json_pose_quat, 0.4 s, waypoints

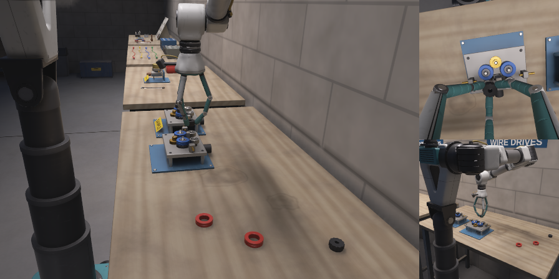R 397 73 950, 0 0 -100, 57 82 0, 22, tips 0 -15 199, 16 10 199, -16 10 199. Base. Camera 308 -872 1281, 15 91 -38, 99 -15 2
{"arm": {"position": [0.397, 0.073, 0.950], "rotation": [0.002, -0.298, -0.955, 0.002], "gripper": 0.022, "thumb": [0.000, -0.015, 0.199], "index": [0.016, 0.010, 0.199], "middle": [-0.016, 0.010, 0.199]}, "base": [0.000, 0.000, 0.000]}

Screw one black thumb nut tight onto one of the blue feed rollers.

{"arm": {"position": [0.370, 0.124, 0.927], "rotation": [0.000, -0.229, -0.973, -0.002], "gripper": 0.008, "thumb": [0.000, 0.000, 0.193], "index": [-0.004, -0.003, 0.190], "middle": [0.004, -0.002, 0.191]}}
